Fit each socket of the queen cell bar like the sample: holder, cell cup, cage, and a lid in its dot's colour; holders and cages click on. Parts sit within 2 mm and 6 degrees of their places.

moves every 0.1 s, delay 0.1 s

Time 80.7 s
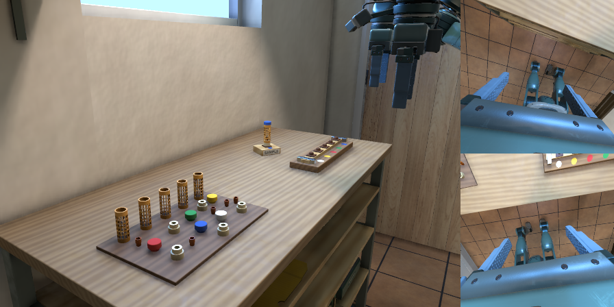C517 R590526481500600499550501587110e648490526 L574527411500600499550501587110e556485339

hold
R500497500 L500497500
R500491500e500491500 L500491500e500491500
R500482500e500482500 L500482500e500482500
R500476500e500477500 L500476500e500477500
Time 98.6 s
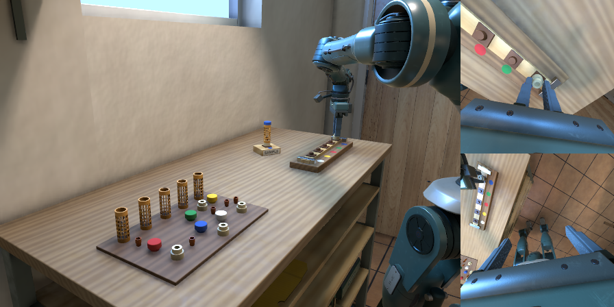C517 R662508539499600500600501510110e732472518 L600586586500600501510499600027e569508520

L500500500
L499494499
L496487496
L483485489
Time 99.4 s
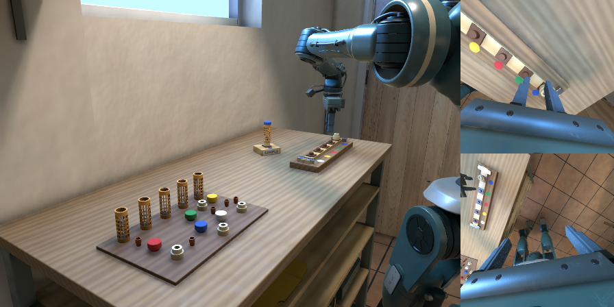C517 R662508539499600500600501510110e732472518 L591580580500600501510499600030e553502515

L455502464
L457502462
L458502462
L459502461
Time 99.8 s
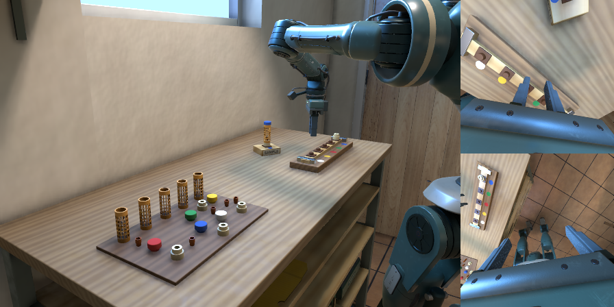C517 R662508539499600500600501510110e732472518 L572581565500600501510499600030e533498503

L460501460
L461502458
L463502457
L464502456
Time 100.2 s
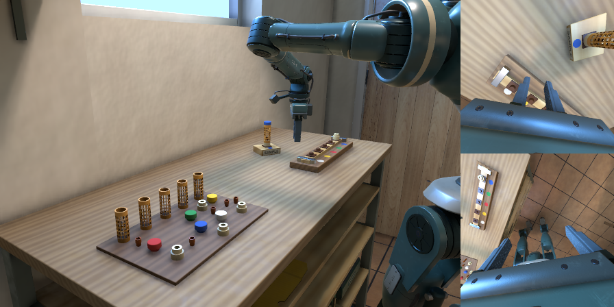C517 R662508539499600500600501510110e732472518 L555581549500600501510499600030e518497485

L465502455e480501451
L466502454
L469501454
L470502452
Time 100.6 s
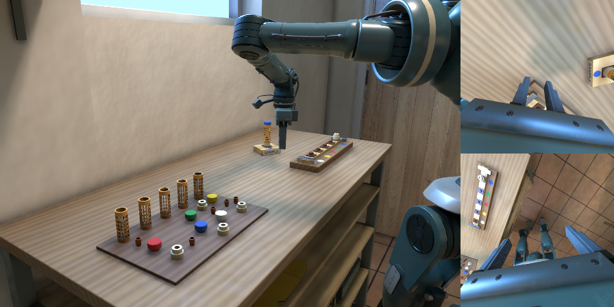C517 R662508539499600500600501510110e732472518 L539582530500600500510500600030e508498464

L471503451
L472502450
L473502449
L475502448e512514438
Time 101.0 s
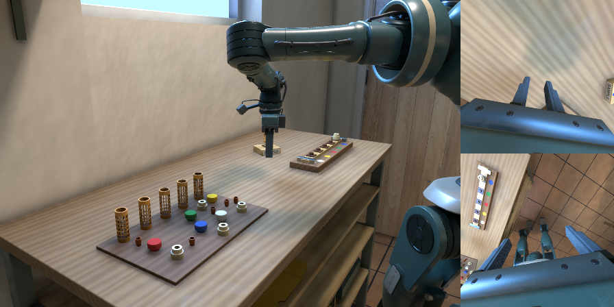C517 R662508539499600500600501510110e732472518 L525583507500600500510500600030e506503438

L477502448e518516438
L479502447500500501500
L481502447
L481502445e529502451
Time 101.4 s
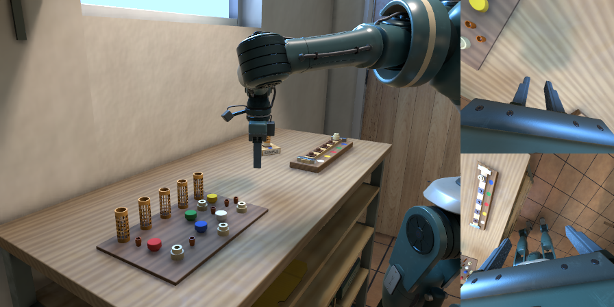C517 R662508539499600500600501510110e732471518 L515583486500600501510499600030e513509412

L483501446e532499453
L484502445e534498458
L486503446
L489507453e525484474
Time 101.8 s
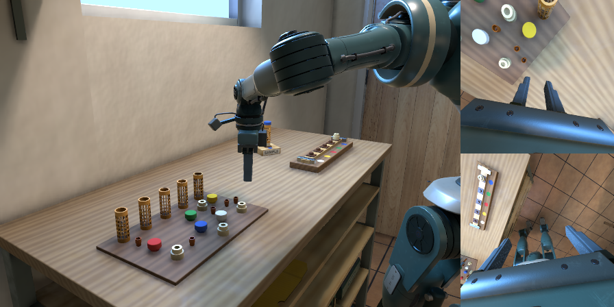C517 R662508539499600500600501510110e732472518 L508584463500600500510500600030e526508392

L492510462e514476486
L495511478e504479495
L497510490e499488500
Le497497503
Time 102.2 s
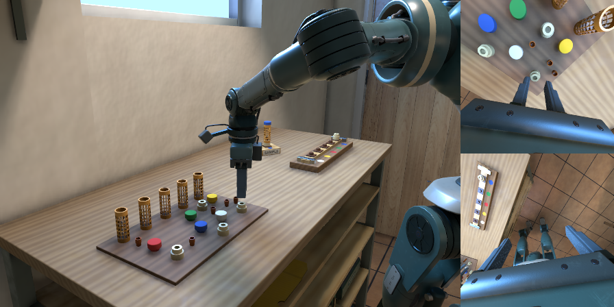C517 R662508539499600500600501510110e732472518 L504587447500600500510500600030e534501384

L500502500
hold
hold
L500507500e495494504
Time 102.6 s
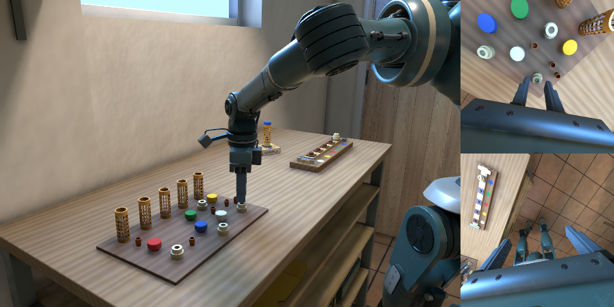C517 R662508539499600500600501510110e732472518 L504589446500600500510500600030e533500385

L500513501e490491509
L501513500e491492508
L501509500e495499505
L500504500
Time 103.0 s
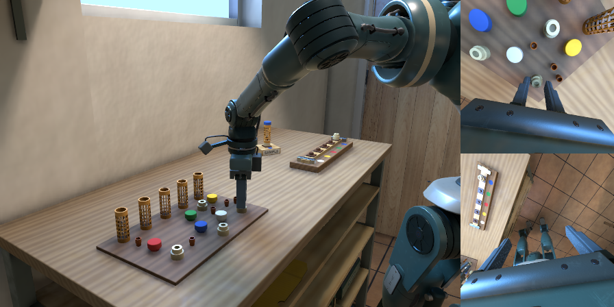C517 R662508539499600500600501510110e732472518 L504593446500600500510500600030e530498388

hold
hold
L500500500500500500485
hold
hold
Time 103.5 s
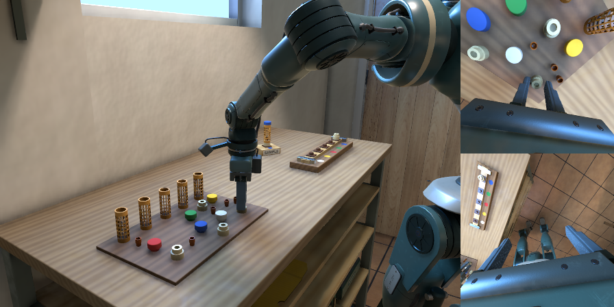C517 R662508539499600500600501510110e732471518 L504594446500600500510500600030e530498388

hold
hold
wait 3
L500492502
L501483506
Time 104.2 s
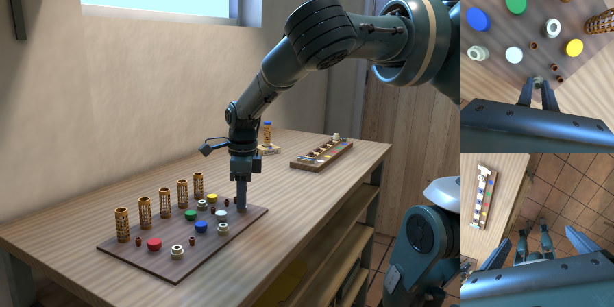C517 R662508539499600500600501510110e732471518 L504594446500600500510500600018e530498388

L505481520e495498505
L508484536e485505515
L511489548e476507525
L513494553e471507534
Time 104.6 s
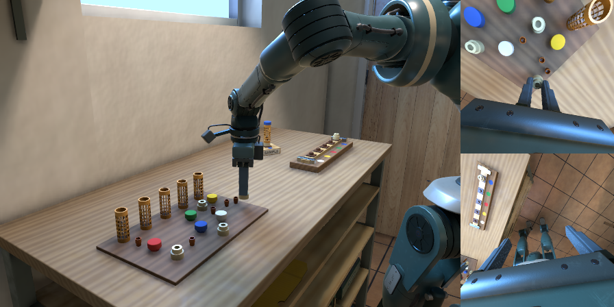C517 R662508539499600500600501510110e732472518 L506587454500600500510500600018e527497390

L515496554e470510540
L517496554e473509543
L519496553e475506547
L520497552e478503549
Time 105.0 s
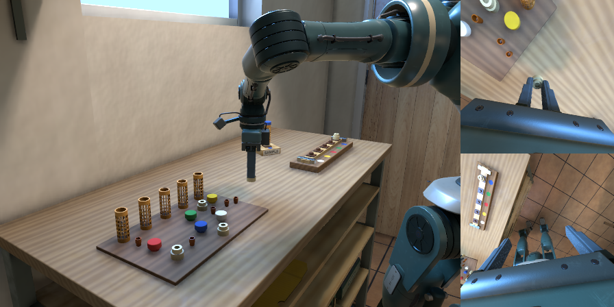C517 R662508539499600500600501510110e732472518 L512585476500600500510500600018e515501407

L522497551e482504551
L523496551
L525496550
L526496549
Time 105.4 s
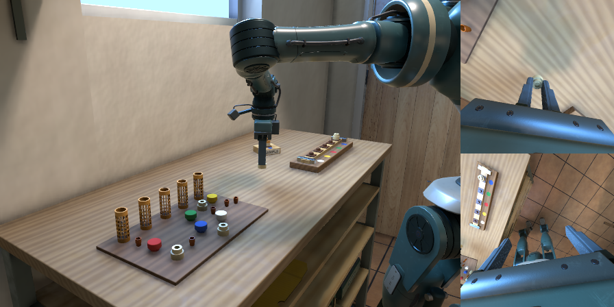C517 R662508539499600500600501510110e732472518 L520584495500600500510500600018e507502428

L528496548
L529496547
L531497546
L533497545e510498555
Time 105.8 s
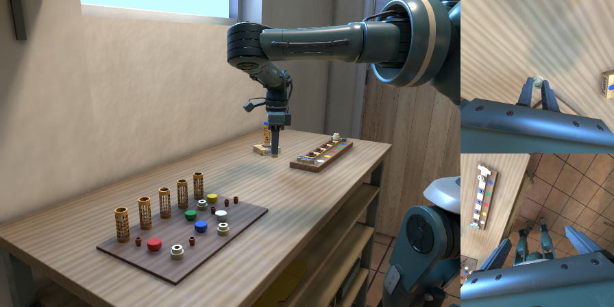C517 R662508539500600500600500510110e732472518 L533582518500600500510500600018e506502452

L535496544e514496553
L535495543
L537496541500500499500
L538497540
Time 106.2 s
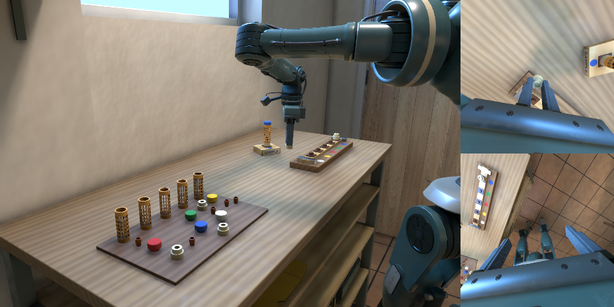C517 R662508539499600500600501510110e732471518 L548581537499600500510500600018e512501474

L539497539
L541496538
L542496537
L543497535
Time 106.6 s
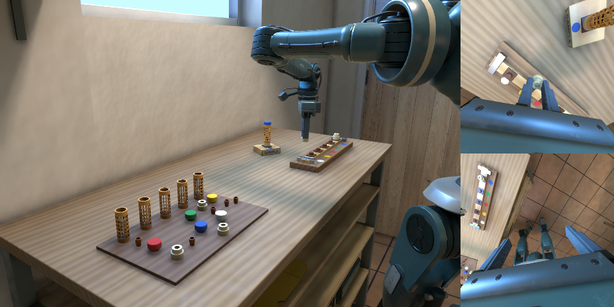C517 R662508539500600500600500510110e732471518 L562579551500600500510500600018e524502493

L543498534e539499535
L543499532e541501532
L536502526
L528507518
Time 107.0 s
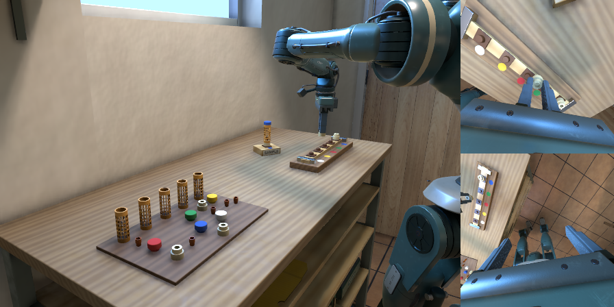C517 R662508539500600500600500510110e732471518 L581578566500600500510500600018e540503508

L516508511
L507509505
L501507501
L500505500
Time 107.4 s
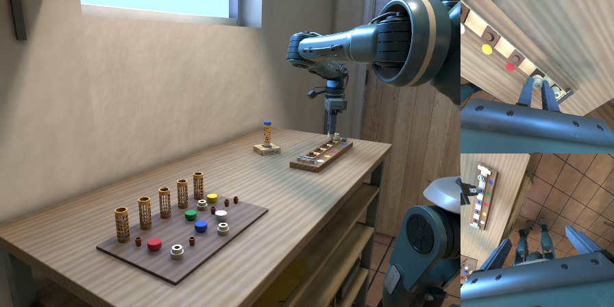C517 R662508539499600500600501510110e732472518 L591581573500600500510500600018e549506513

hold
hold
hold
L499502500
L499505500
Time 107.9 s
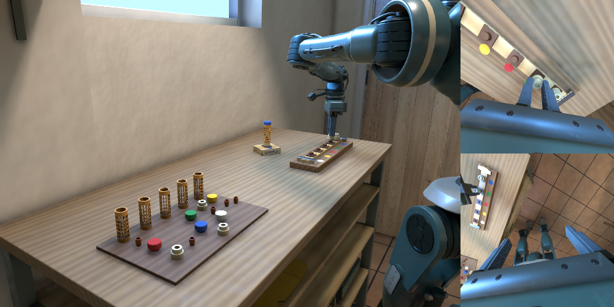C517 R662508539499600500600501510110e732472518 L591583573500600500510500600018e549507513

L500506500
L500506500
L500508500
L500510500
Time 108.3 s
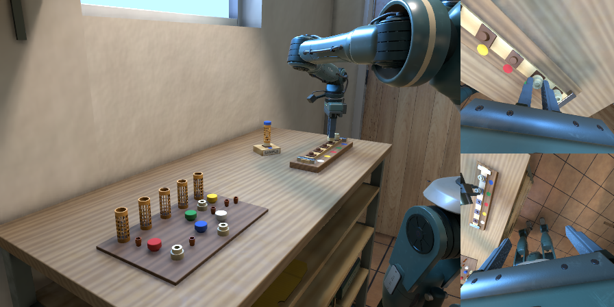C517 R662508539499600500600501510110e732472518 L591585573500600500510500600018e549508513

L500514500
L500518500
hold
hold
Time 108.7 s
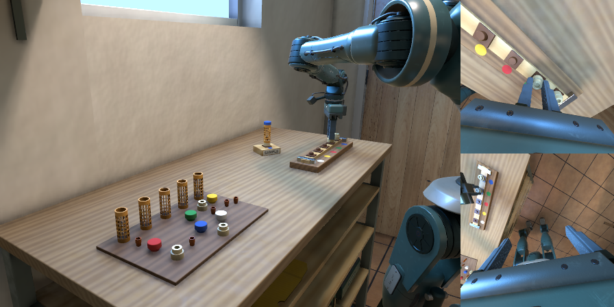C517 R662508539499600500600501510110e732471518 L591586573500600501510499600018e550509513

hold
L500505500
L500500500
L500499500
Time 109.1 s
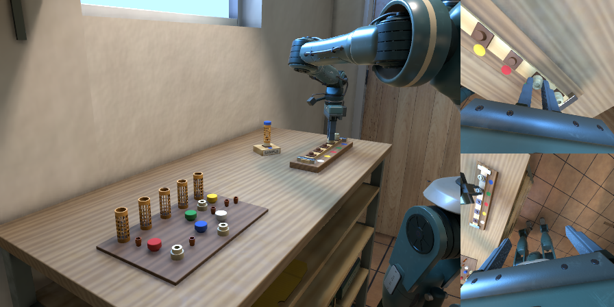C517 R662508539499600500600501510110e732472518 L591587573500600500510500600018e550509513

hold
hold
L500499500500500500512
hold
hold
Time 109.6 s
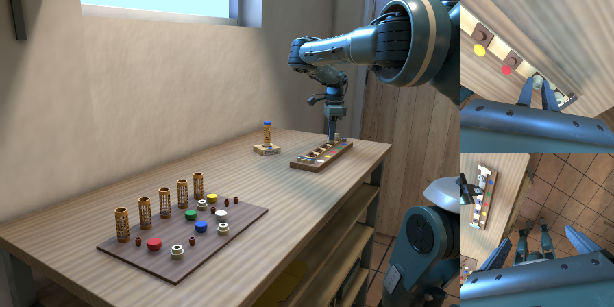C517 R662508539499600500600501510110e732472518 L591587573500600500510500600018e550509513

hold
L500495499
L499488498
L492484492
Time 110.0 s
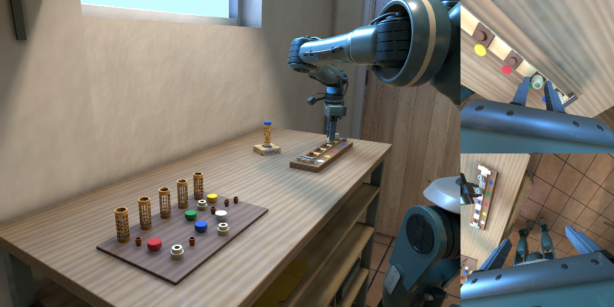C517 R662508539499600500600501510110e732472518 L591586573500600500510500600030e549508513

L479487480500499500500
L468492469
L462498462499498500500
L460501459499498500500
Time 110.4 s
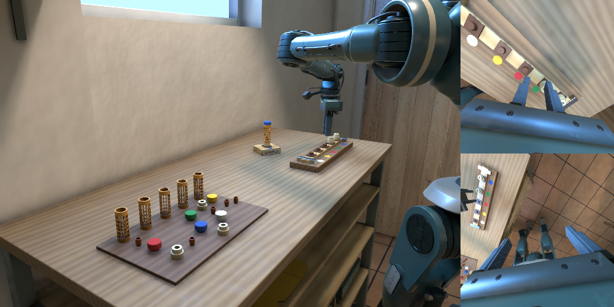C517 R662508539499600500600501510110e732472518 L583580565500600501509499600030e539504507

L459502458500498500500
L459502458500498500500e464493459
L460502458
L461502458499498500500
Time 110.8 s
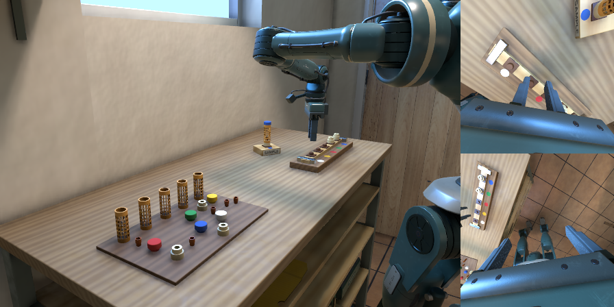C517 R662508539499600500600501510110e732472518 L566581548500600501506499600030e522502491

L461502458
L460502457500498500500
L460502457
L461502457499498501500
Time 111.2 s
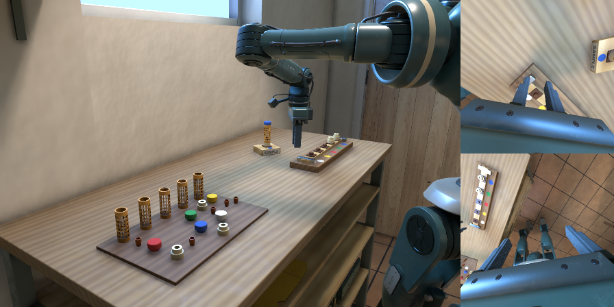C517 R662508539499600500600501510110e732472518 L551582533500600500504500600030e510502470

L462502457499498501500
L462502457
L461502456500498500500
L462502456
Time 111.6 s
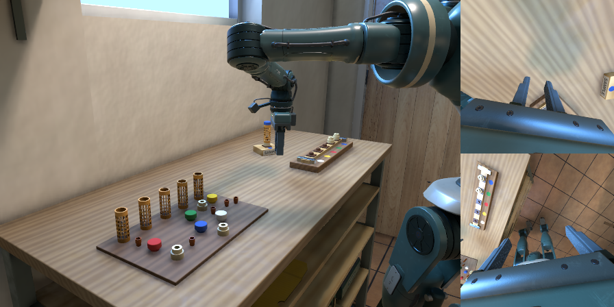C517 R662508539499600500600501510110e732472518 L533582512500600500501500600030e506503446

L462502456500498500500
L462502455499498500500
L462502455499498500500e515500453
L463502455e517502455
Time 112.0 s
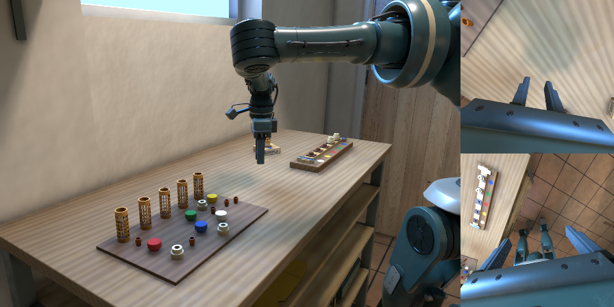C517 R662508539499600500600501510110e732472518 L519583496500600501499499600030e509502423

L464502455500498501500
L464502455
L463501455500498500500
L463501455500498500500e517499474
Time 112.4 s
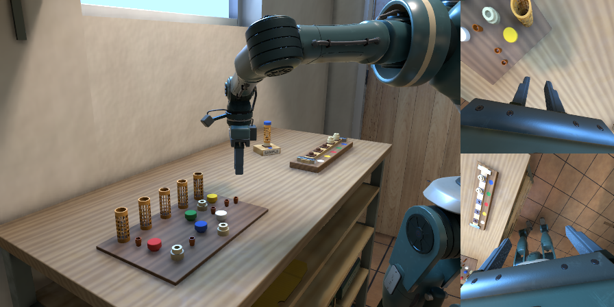C517 R662508539499600500600501510110e732472518 L501584475500600500496500600030e516502405

L464502454e515501479
L467505457499498500500e512501484
L472508463e508501490
L480511474500499501500
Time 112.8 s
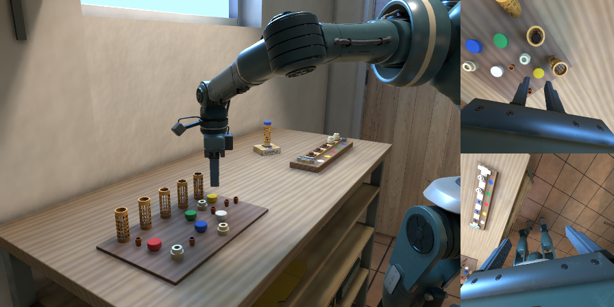C517 R662508539499600500600501510110e732472518 L487584458500600500494500600030e522502396

L490511487
L496509496
hold
hold
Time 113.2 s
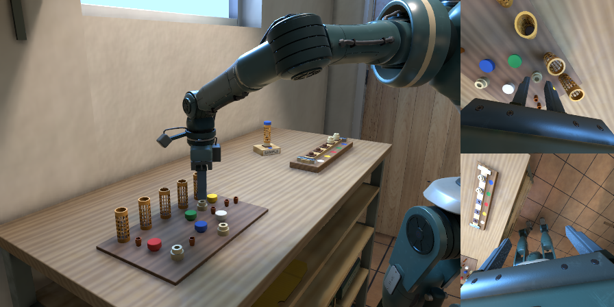C517 R662508539499600500600501510110e732472518 L480589449500600500492500600030e523502395

hold
L500506500
L500513500
L500513500
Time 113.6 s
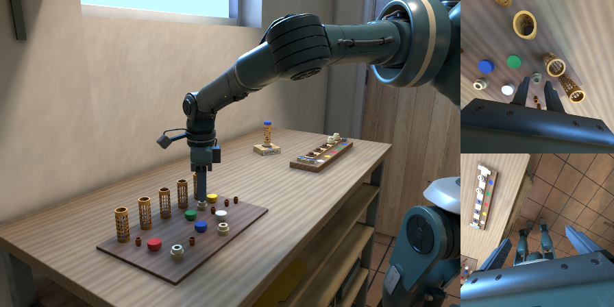C517 R662508539499600500600501510110e732472518 L480589449500600500492500600030e523503395

L500508500
L500504500
hold
hold
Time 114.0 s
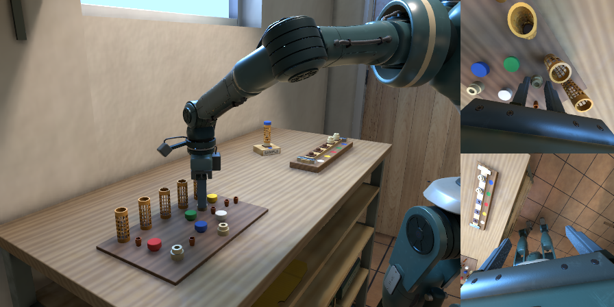C517 R662508539499600500600501510110e732472518 L480594449500600500492500600030e522503397

L500500500500500500485
hold
hold
hold
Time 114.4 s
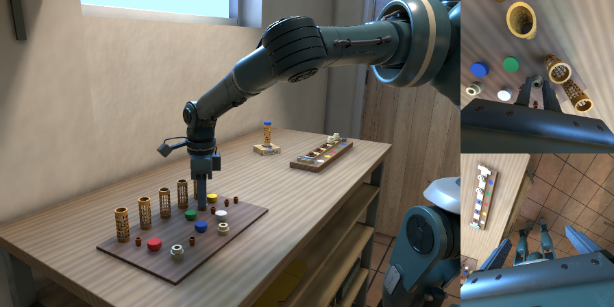C517 R662508539499600500600501510110e732472518 L480594449500600500492500600019e522503397

hold
hold
L501490500e504500495
L503480503
L511475515500501500500
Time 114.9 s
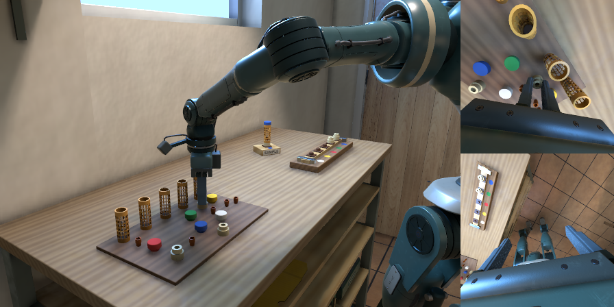C517 R662508539499600500600501510110e732472518 L480591449499600500492500600018e522503396

L520477527
L529484538500502499500e493498509
L534492543500502499500e488501516
L535496546500502500500e484501523
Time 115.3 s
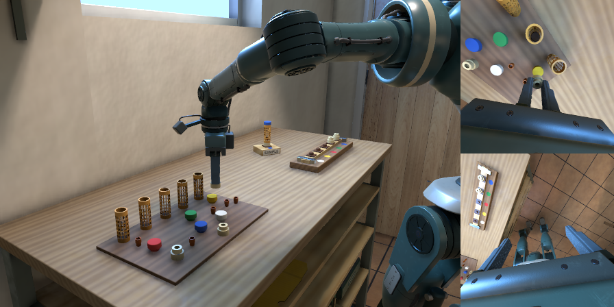C517 R662508539499600500600501510110e732472518 L490583461500600500495500600018e522501397

L536498546500502500500e483501526
L536498546500502500500e482503531
L537497545500502500500e482502535
L537497545500502499500e483503537
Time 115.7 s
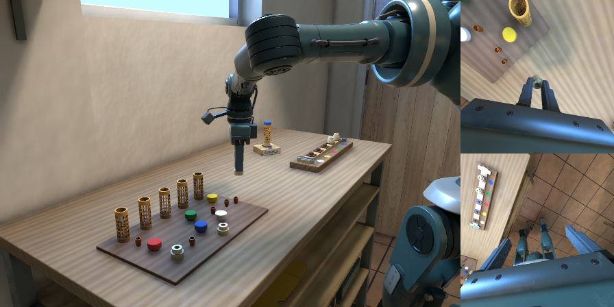C517 R662508539499600500600501510110e732472518 L503582478499600500497500600018e515502408

L537497544500502499500
L537498544
L538498544500502500500
L538497543
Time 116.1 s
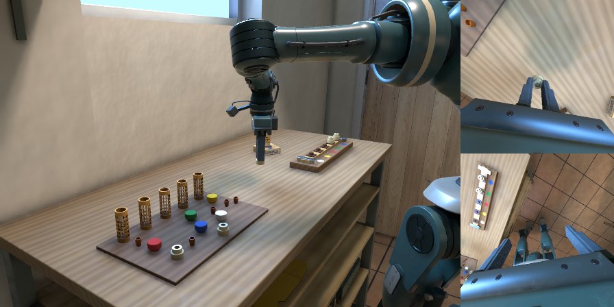C517 R662508539499600500600501510110e732472518 L521581499500600500500500600018e508502426

L539497543501502500500
L539497543501502500500
L539497542500502499500
L539497542500502499500
